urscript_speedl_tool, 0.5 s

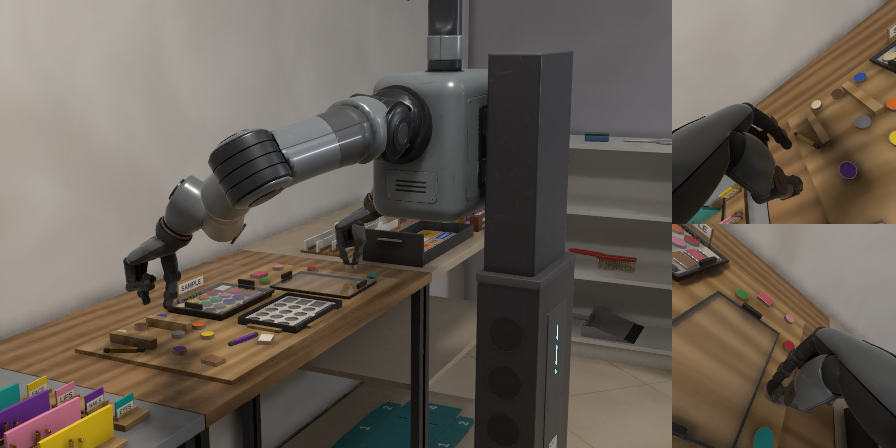R 30 549 2137, -1 100 1, -85 -1 53, 0, tips 15 36 125, 24 57 126, 6 44 66, -13 41 58. L -337 481 1583, -1 100 0, 91 1 -43, 22, tips 17 -20 124, 26 -73 125, 6 -44 75, -13 -40 67. Base. Camera 611, 0 21 98, 100 1 0

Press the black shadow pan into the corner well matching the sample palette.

speedl(in_tool([0.222, -0.040, -0.006, 0.00, 0.00, 0.00]), a=5) # right
rq_move(255) # right
set_thumb([0.000, 0.000, 0.000]) # right
set_index([0.000, 0.000, 0.000]) # right
set_middle([0.000, 0.002, -0.003]) # right
set_ring([0.000, 0.000, 0.000]) # right
speedl(in_tool([0.000, 0.000, 0.000, 0.00, 0.00, 0.00]), a=5) # left
rq_move(195) # left
set_thumb([0.000, 0.000, 0.000]) # left
set_index([0.000, 0.000, 0.000]) # left
set_middle([0.000, 0.000, 0.000]) # left
set_ring([0.000, 0.000, 0.000]) # left
set_base([0.000, 0.000, 0.000])
